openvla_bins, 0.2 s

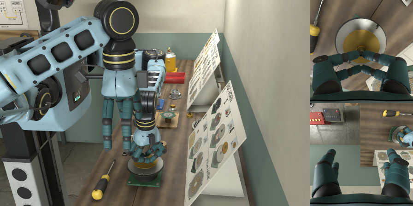R -63 51 602, 3 91 41, 12 -41 90, 112, tips 19 -66 131, 19 66 131, -19 66 131, -19 -66 131. L -24 196 966, 3 91 41, 89 -21 40, 4, tips 19 9 107, 19 -11 107, -19 -7 108, -19 6 108. Base. Camera 644, -3 -91 -41

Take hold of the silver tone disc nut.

128 128 128 128 128 128 255 128 128 128 128 128 128 128 128 128 128 128 128 123 129 127 129 200 159 3 128 128 128 128 128 128 128 128 128 128 128 128 128 128 128
